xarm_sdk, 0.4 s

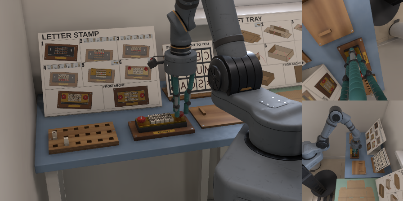R 425 -280 62, 1 0 -100, -88 47 0, 26. Base. Camera -56 813 658, 43 -80 -43, -89 -46 -2
arm.set_servo_cartesian([424.7, -280.3, 61.5, -179.8, 0.2, -118.0])
arm.set_gripper_position(173)
base.move(0.0, 0.0, 0.0)

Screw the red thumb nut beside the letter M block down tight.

arm.set_servo_cartesian([425.2, -281.2, 61.4, -179.8, 0.2, -172.9])
arm.set_gripper_position(140)
